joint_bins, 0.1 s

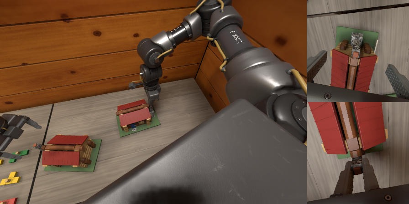R joints 98 34 -117 119 -65 -4 -85, 445 -231 954, 0 3 -100, 97 -22 0, 17. L joints 104 40 -115 106 -72 6 27, 509 301 1007, 0 0 -100, 80 -61 0, 110. Torso joints 814. Base. Camera 112 -39 1499, 49 -31 -82, -53 -85 0

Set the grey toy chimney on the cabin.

128 128 128 128 128 128 127 68 128 128 128 128 128 128 128 255 128 128 128 128
